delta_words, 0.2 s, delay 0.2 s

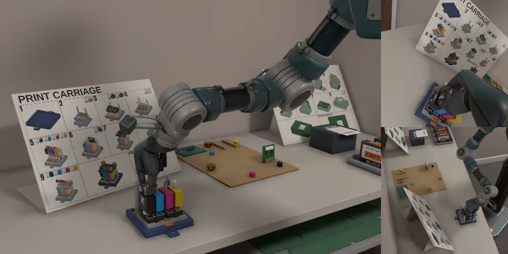R -90 352 790, -3 100 -2, -55 0 84, 0, tips 15 38 124, 16 55 125, 6 44 66, -9 38 59, -21 40 53. Base. Camera 445, 0 26 97, 100 -1 0

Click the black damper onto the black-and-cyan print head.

R right 4 down 13 away 2 tipnear 1t501507498i501493498m500500501r500500500l500500500 B500500500
